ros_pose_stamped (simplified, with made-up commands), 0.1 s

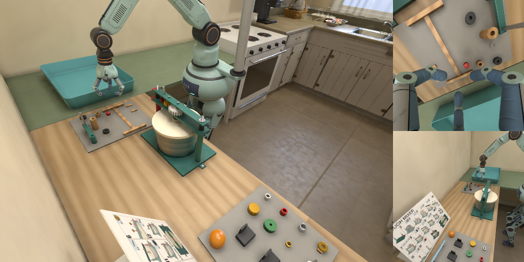R 534 -74 144, 6 0 -100, 56 -83 3, 46, tips 0 -31 132, 27 16 132, -27 16 132. Base. Camera 828 817 661, -55 -53 -64, -74 67 7
pose: {position: {x: 0.5341, y: -0.0738, z: 0.1437}, orientation: {x: 0.955, y: 0.295, z: 0.027, w: 0.008}}
gripper: {position: 0.0464}
thumb: {thumb_x: 0.0000, thumb_y: -0.0313, thumb_z: 0.1323}
index: {index_x: 0.0271, index_y: 0.0156, index_z: 0.1323}
middle: {middle_x: -0.0267, middle_y: 0.0159, middle_z: 0.1322}
base: {forward: 0.0000, left: 0.0000, turn_left: 0.000}

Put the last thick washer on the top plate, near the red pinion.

pose: {position: {x: 0.5567, y: -0.0759, z: 0.1467}, orientation: {x: 0.895, y: 0.445, z: 0.022, w: 0.011}}
gripper: {position: 0.0468}
thumb: {thumb_x: 0.0000, thumb_y: -0.0312, thumb_z: 0.1321}
index: {index_x: 0.0270, index_y: 0.0160, index_z: 0.1321}
middle: {middle_x: -0.0269, middle_y: 0.0161, middle_z: 0.1323}
